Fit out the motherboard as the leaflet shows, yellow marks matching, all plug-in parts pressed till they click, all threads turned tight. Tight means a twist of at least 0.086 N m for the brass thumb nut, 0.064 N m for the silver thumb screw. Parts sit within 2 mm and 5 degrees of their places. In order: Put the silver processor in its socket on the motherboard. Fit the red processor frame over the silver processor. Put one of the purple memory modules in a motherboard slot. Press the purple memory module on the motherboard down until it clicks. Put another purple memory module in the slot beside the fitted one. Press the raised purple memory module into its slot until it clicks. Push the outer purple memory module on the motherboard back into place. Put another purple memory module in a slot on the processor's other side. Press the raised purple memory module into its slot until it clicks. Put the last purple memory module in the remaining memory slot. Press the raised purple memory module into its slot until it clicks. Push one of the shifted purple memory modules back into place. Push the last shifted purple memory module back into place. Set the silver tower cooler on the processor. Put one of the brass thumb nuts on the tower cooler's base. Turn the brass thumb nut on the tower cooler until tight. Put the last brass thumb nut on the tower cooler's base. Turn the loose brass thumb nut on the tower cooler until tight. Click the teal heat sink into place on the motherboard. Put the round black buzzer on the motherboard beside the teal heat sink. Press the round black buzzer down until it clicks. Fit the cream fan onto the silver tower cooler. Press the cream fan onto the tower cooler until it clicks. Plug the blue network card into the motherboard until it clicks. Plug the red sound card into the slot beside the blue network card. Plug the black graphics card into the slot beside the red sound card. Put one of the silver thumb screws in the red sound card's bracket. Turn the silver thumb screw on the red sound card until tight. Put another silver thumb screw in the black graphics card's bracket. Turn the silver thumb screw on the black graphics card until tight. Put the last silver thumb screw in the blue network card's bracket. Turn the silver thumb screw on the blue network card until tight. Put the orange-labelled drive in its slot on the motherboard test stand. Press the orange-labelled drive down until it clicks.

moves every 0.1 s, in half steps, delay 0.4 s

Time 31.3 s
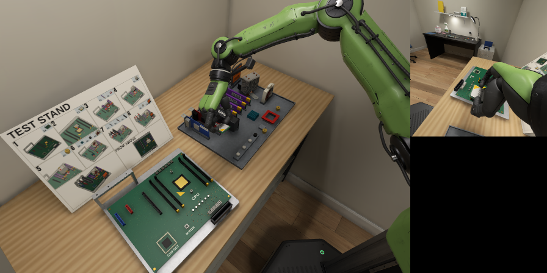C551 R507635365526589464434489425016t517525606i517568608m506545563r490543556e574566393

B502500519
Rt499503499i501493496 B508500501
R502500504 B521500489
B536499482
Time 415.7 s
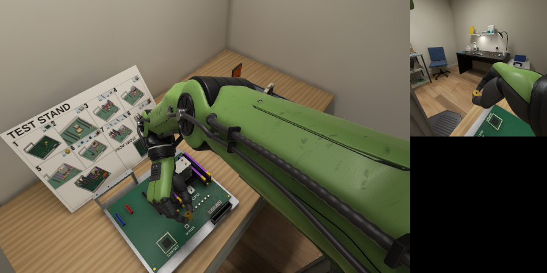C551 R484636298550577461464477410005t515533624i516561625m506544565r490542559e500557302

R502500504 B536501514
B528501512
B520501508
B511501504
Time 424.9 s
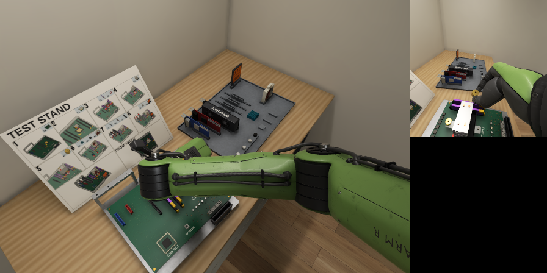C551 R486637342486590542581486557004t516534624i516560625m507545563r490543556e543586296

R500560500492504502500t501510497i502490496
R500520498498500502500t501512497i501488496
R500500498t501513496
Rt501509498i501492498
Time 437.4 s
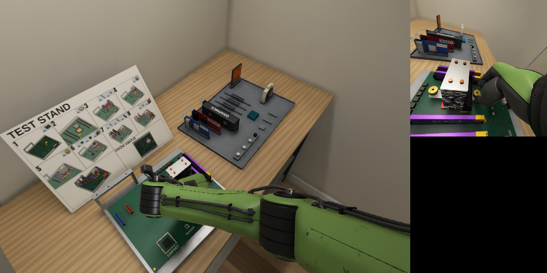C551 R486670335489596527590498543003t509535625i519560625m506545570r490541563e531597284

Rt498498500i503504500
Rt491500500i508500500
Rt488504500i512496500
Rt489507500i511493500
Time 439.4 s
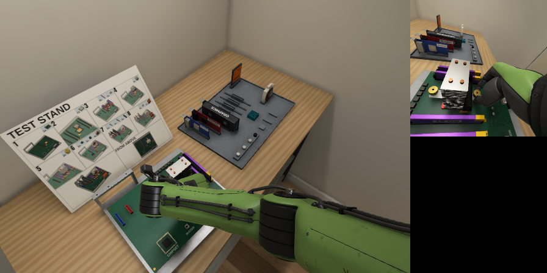C551 R486670335489596527590498543004t511534625i517560625m506545570r490541563e531597284

Rt494499500i506502500
Rt489503500i511498500
Rt487507500i512494500
Rt492508500i508493500
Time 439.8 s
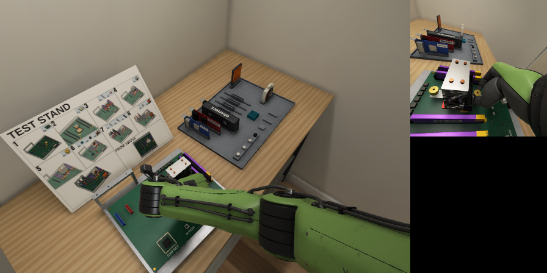C551 R486670335489596527590498543009t515531625i515565625m506545570r490541563e531597284

Rt501509499i501491499
Rt508511499i495488497
Rt510512498i493487496
Rt511507499i495492497
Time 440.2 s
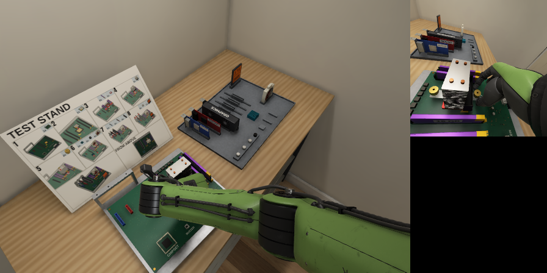C551 R486670335489595527590498543005t502533625i528562626m506545570r490541563e531597284

hold
Rt512506499i496492497
Rt512507498i496492496
Rt512509497i495491496
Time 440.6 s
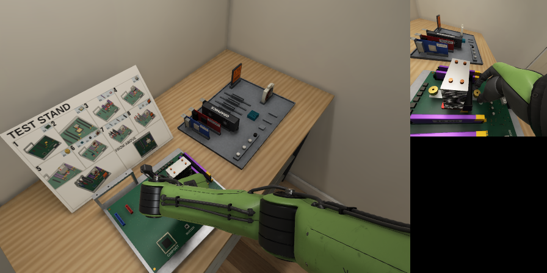C551 R486670335489596527590498543000t504540625i526557626m506545570r490541563e531597284

Rt512510497i495490496
Rt512511496
Ri497489496
hold
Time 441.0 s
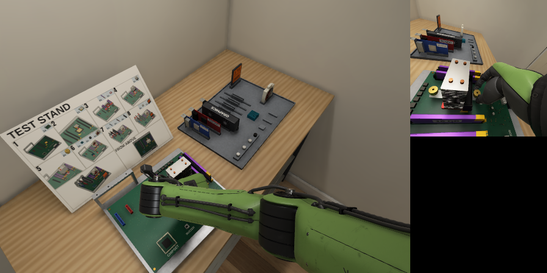C551 R486670335489596527590498543000t507537625i523559626m506545570r490541563e531597284

Rt504499500i498503500
Rt503496500i499506501
Ri500506500
Rt497498500i504503500
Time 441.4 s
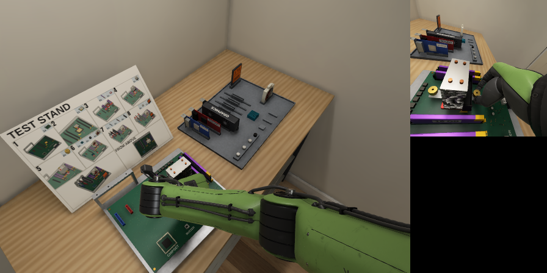C551 R486670335489596527590498543004t512534625i516560625m506545570r490541563e531597284

Rt490501500i509499500
Rt487505500i512495500
Rt489507500i510494500
Rt497508499i503493499
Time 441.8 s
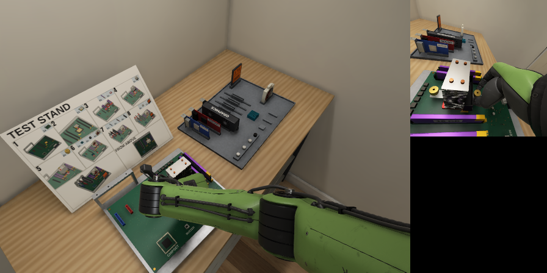C551 R486670335489596527590498543010t515530625i516565626m506545570r490541563e531597284

Rt506511499i497490498
Rt511512498i494487496
Rt511507500i495491498
Rt511506499
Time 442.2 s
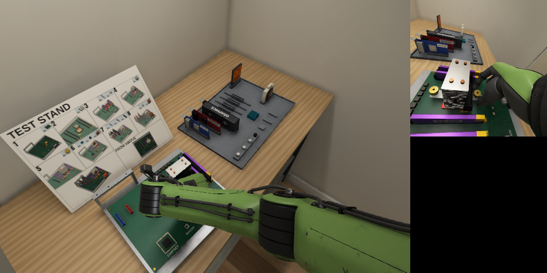C551 R486670335489596527590498543004t501534625i529561626m506545570r490541563e531597284

Ri496492497
Rt511507498i495491496
Rt511508497
Rt512510497i496490496
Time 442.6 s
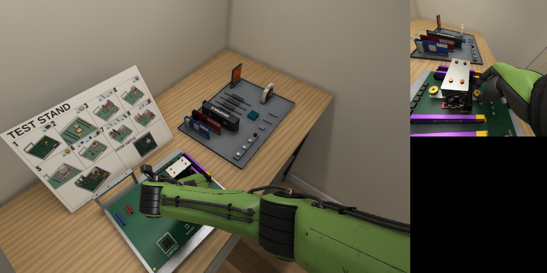C551 R486670335489596527590498543000t504539625i525557626m506545570r490541563e531597284

Rt512511496i496490496
hold
Rt511513496i498489496
Rt505500500i498502500
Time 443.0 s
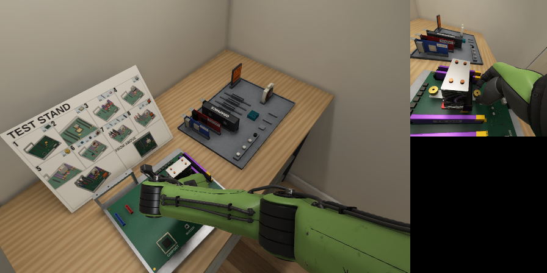C551 R486670335489596527590498543001t507536625i522559626m506545570r490541563e531597284

Rt504497500i498505500
Rt503496500i499506500
Rt500497500i502504500
Rt493500500i507501500
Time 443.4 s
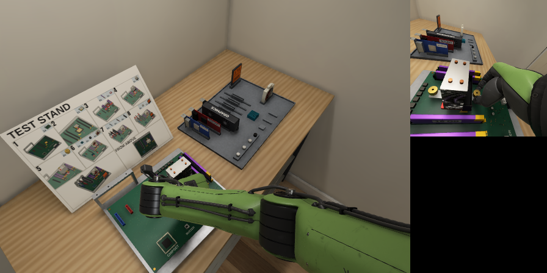C551 R486670335489596527590498543004t513533625i516560626m506545570r490541563e531597284

Rt488503500i511496500
Rt487507500i511494500
Rt493508500i506493500
Rt502510499i499491498
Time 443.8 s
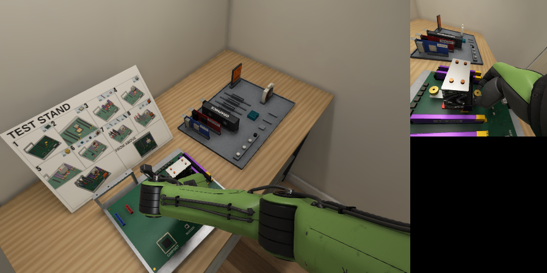C551 R486670335489596527590498543011t514530625i517566626m506545570r490541563e531597284

Rt509512499i495488497
Rt510511498i494487496
Rt511506500i496492498
Rt511506499i496492497
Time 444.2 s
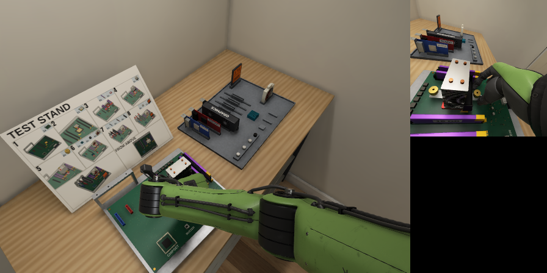C551 R486670335489596527590498543001t501536625i529560626m506545570r490541563e531597284

Rt512506498i496492496
Rt512508498i495491496
Rt512509497i495491496
Rt512510496i495490496
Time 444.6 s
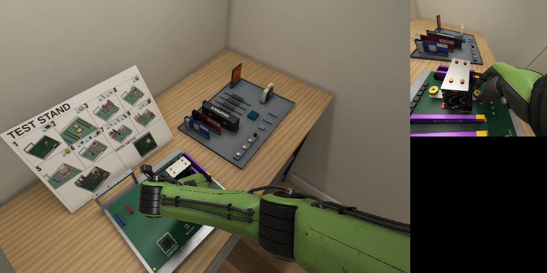C551 R486670335489596527590498543000t504539625i525557626m506545570r490541563e531597284

Rt511512496
Rt511513496i498489496
Rt509514496
Rt504499500i498503500
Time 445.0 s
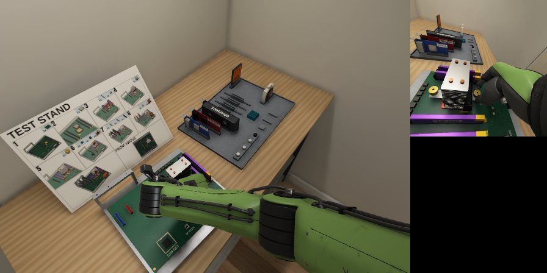C551 R486670335489596527590498543002t508535625i521560626m506545570r490541563e531597284

Rt503496499i499506500
Rt501496499i500506500
Rt496498500i505503500
Rt490502500i510498500
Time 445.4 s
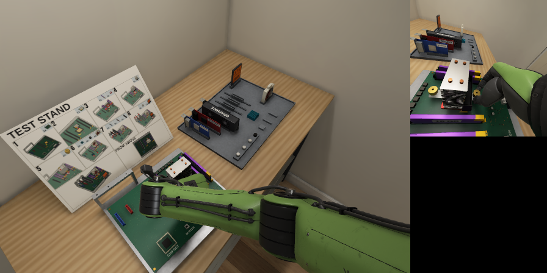C551 R486670335489596527590498543004t513533625i516560625m506545570r490541563e531597284

Rt487506500i512494500
Rt491508500i509493500
Rt499508500i502492499
R500500500t507511499i496489498
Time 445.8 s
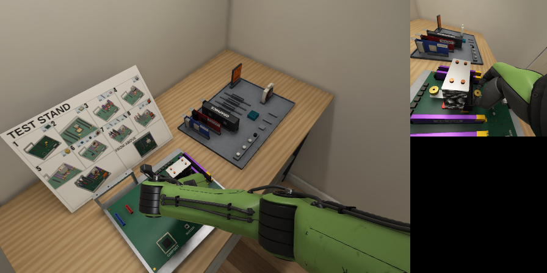C551 R486670335489596527590498543011t512530625i519566625m506545570r490541563e531597284

Rt510512498i493487496
Rt511507499i495492497
hold
Rt511507499i496492497
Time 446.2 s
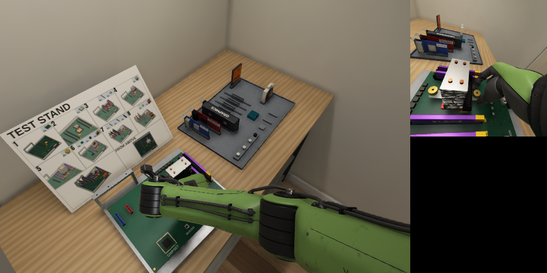C551 R486670335489596527590498543000t503538625i528558625m506545570r490541563e531597284

Rt511508498i495492497
Rt512509497i495491496
Rt512510497i496490496
Rt512511496i497490496
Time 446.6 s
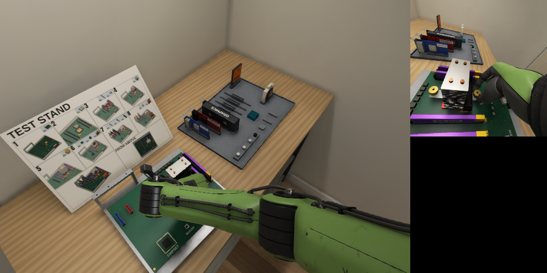C551 R486670335489596527590498543000t505538625i525557625m506545570r490541563e531597284

Ri497489496
Rt510513496
Rt505500500i497502500
Rt504497499i499505500
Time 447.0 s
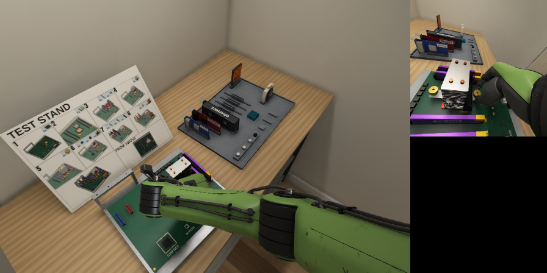C551 R486670335489596527590498543003t509535625i520560626m506545570r490541563e531597284

Rt503496499i499506500
Rt498498500i503504500
Rt491500500i508501500
Rt487504500i512496500
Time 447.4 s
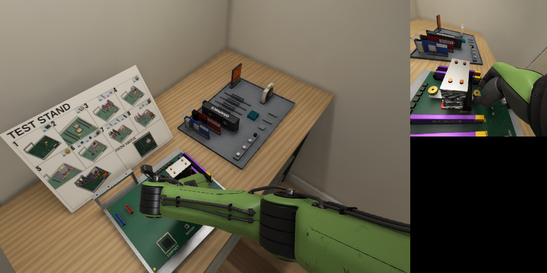C551 R486670335489596527590498543006t513532625i515561625m506545570r490541563e531597284

Rt489507500i511494500
Rt496508500i505493500
Rt504510499i498490498
Rt510512499i494487497
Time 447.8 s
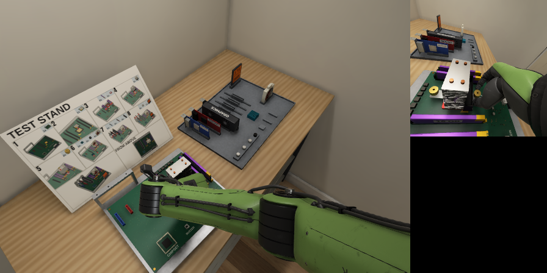C551 R486670335489595527590498543010t509530625i521565625m506545570r490541563e531597284

Rt511508499i494490497
Rt511507499
Ri496492497
Rt511508498i496492496
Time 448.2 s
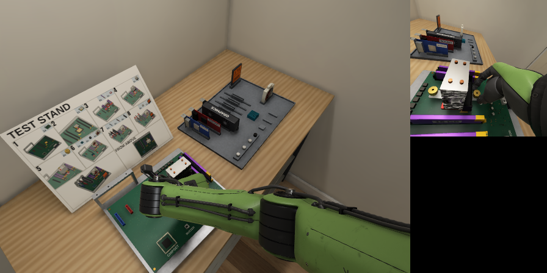C551 R486670335489596527590498543000t503539625i527557625m506545570r490541563e531597284

Rt512509497i496491496
Ri496491496
Rt512511496i496490496
Ri496489496
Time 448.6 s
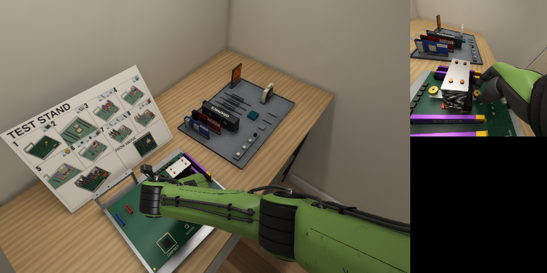C551 R486670335489596527590498543000t505538625i524558626m506545570r490541563e531597284

Rt510513496
Rt505500500i497502500
Rt504498500i498504500
Rt504496499i499506500
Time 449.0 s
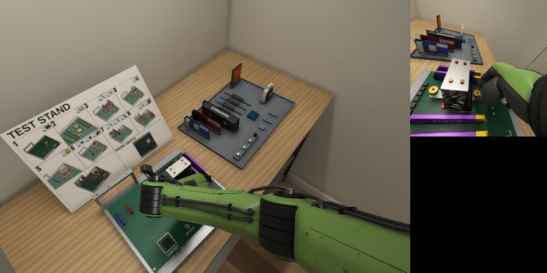C551 R486670335489596527590498543003t509534625i519560625m506545570r490541563e531597284

Rt501497499i501504500
Rt494499500i506502500
Rt489503500i511498500
Rt487506500i512494500
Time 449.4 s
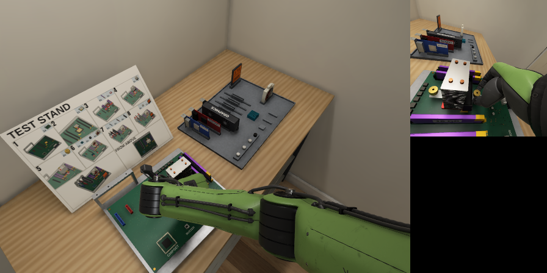C551 R486670335489595527590498543007t514531625i515563625m506545570r490541563e531597284

Rt492508500i507493500
Rt500509500i500491499
Rt508512499i495489497
Rt511512498i494487496
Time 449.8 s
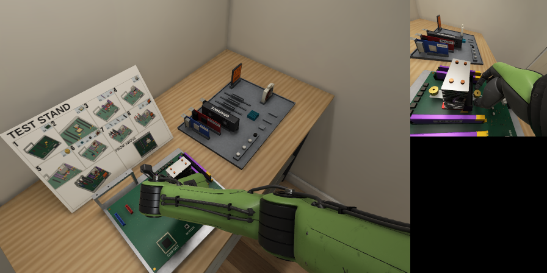C551 R486670335489595527590498543008t507531625i524564625m506545570r490541563e531597284

Rt511507499i496492497
Rt511506499
Rt512506499i496492497
Rt511508498i495491497
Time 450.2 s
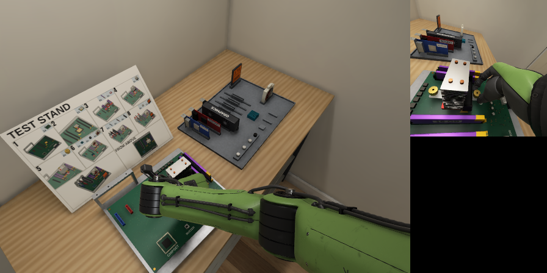C551 R486670335489596527590498543000t503539625i526557625m506545570r490541563e531597284

Rt512509497i495491496
Ri495490496
Rt512511496i496490496
Rt511513496i497489496
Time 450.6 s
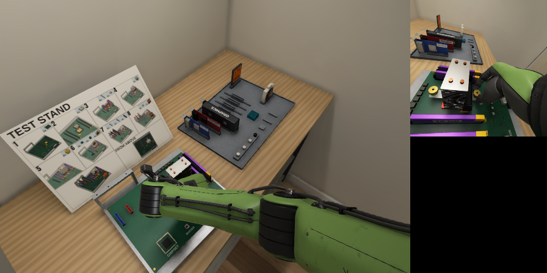C551 R486670335489596527590498543000t506537625i524558626m506545570r490541563e531597284

hold
Rt504500499i498503500
Rt503497499i499506500
Rt502496499i500506500
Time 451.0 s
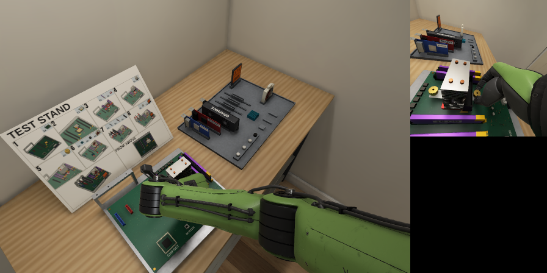C551 R486670335489596527590498543004t511533625i517560625m506545570r490541563e531597284

Rt497498500i504503500
Rt490501500i509500500
Rt487505500i512495500
Rt489507500i510494500
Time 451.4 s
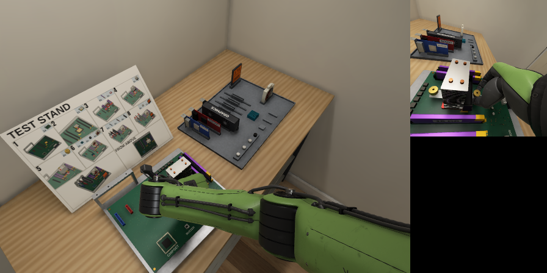C551 R486670335489595527590498543008t515531625i515564625m506545570r490541563e531597284

Rt497508500i503492500
Rt506511499i497490498
Rt511513498i494487496
Rt511507499i495491497
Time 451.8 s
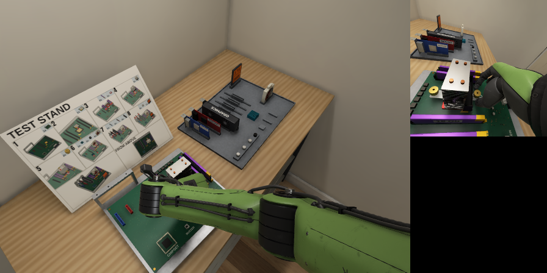C551 R486670335489595527590498543006t504532625i526563625m506545570r490541563e531597284

Rt511506499
Ri496492497
Rt511507498i495491496
Rt511508498i495491496
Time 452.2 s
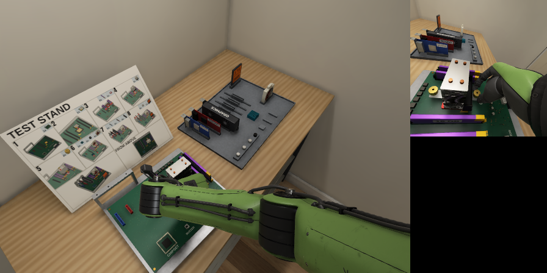C551 R486670335489596527590498543000t504540624i526557625m506545570r490541563e531597284

Rt512510497i495491496
Ri496490496
Rt511512496i497489496
hold
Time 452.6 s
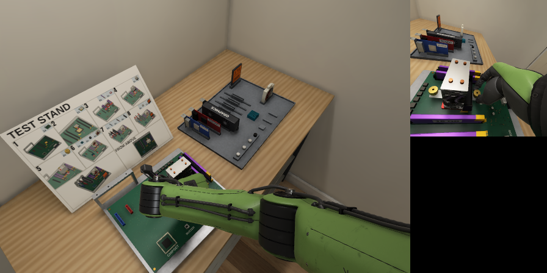C551 R486670335489596527590498543000t506537625i523559626m506545570r490541563e531597284

Rt505500499i498502500
Rt504497499i499505500
Rt504496500i499506500
Rt500497500i502504500
